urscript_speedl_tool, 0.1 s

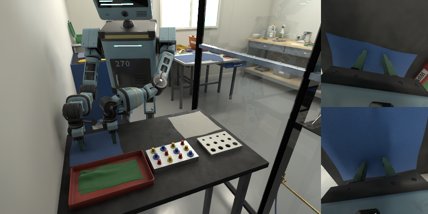R -418 609 780, 0 100 1, 35 1 -94, 44. L -264 611 837, 1 100 1, 36 1 -93, 44. Base. Camera 629, -1 45 89, 100 2 0

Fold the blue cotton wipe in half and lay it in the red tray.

speedl(in_tool([0.002, 0.000, 0.010, 0.00, 0.00, 0.00]), a=5) # right
rq_move(153) # right
speedl(in_tool([0.003, -0.001, 0.008, 0.00, 0.00, 0.00]), a=5) # left
rq_move(153) # left
set_base([0.000, 0.000, 0.00])
